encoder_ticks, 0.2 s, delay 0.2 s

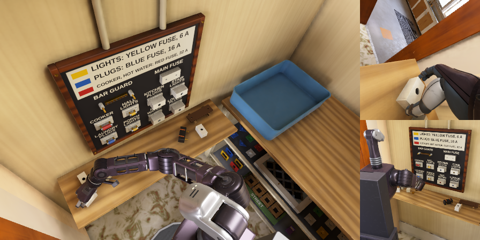R joints 52 7 -66 68 69 -56 -58, 516 122 838, 26 4 -97, -16 99 0, 69, tips 12 0 104, 19 80 105, 5 82 105, -8 34 56, -17 33 50. Torso joints 700. Base. Camera 95 136 1906, 31 -46 -83, -76 -65 8
2640,2125,1301,2819,2837,1411,1387,69,12,0,104,19,80,105,5,82,105,-8,34,56,-17,33,50,700,0,0,2048

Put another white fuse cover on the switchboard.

2633,2117,1301,2792,2841,1423,1363,46,12,5,104,20,77,105,5,74,105,-8,34,56,-17,33,50,700,0,0,2048
